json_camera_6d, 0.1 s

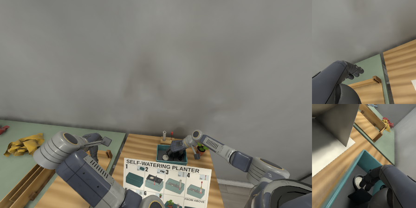R 122 351 770, -9 77 63, -100 -9 -3, 39, tips 15 20 124, 24 74 125, 6 74 126, -10 40 66, -21 39 59. L -254 212 497, 0 81 59, 21 58 -79, 96, tips 15 12 123, 21 -106 124, 4 -106 125, -13 -107 122, -28 -104 102. Base. Camera 816, 0 -80 -60
{"right": {"position": [0.122, 0.351, 0.770], "rotation": [-0.032, 0.629, -0.777, -0.996, -0.086, -0.029], "gripper": 0.039, "thumb": [0.015, 0.020, 0.124], "index": [0.024, 0.074, 0.125], "middle": [0.006, 0.074, 0.126], "ring": [-0.010, 0.040, 0.066], "little": [-0.021, 0.039, 0.059]}, "left": {"position": [-0.254, 0.212, 0.497], "rotation": [0.977, -0.126, 0.173, 0.214, 0.580, -0.786], "gripper": 0.096, "thumb": [0.015, 0.012, 0.123], "index": [0.021, -0.106, 0.124], "middle": [0.004, -0.106, 0.125], "ring": [-0.013, -0.107, 0.122], "little": [-0.028, -0.104, 0.102]}, "base": [0.000, 0.000, 0.000]}

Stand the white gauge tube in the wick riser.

{"right": {"position": [0.125, 0.332, 0.754], "rotation": [-0.033, 0.628, -0.777, -0.996, -0.087, -0.028], "gripper": 0.039, "thumb": [0.015, 0.020, 0.124], "index": [0.024, 0.074, 0.125], "middle": [0.006, 0.073, 0.126], "ring": [-0.010, 0.040, 0.067], "little": [-0.021, 0.039, 0.059]}, "left": {"position": [-0.254, 0.212, 0.497], "rotation": [0.977, -0.128, 0.172, 0.214, 0.580, -0.786], "gripper": 0.096, "thumb": [0.015, 0.012, 0.123], "index": [0.021, -0.106, 0.124], "middle": [0.004, -0.106, 0.125], "ring": [-0.013, -0.107, 0.122], "little": [-0.028, -0.104, 0.102]}, "base": [0.000, 0.000, 0.000]}
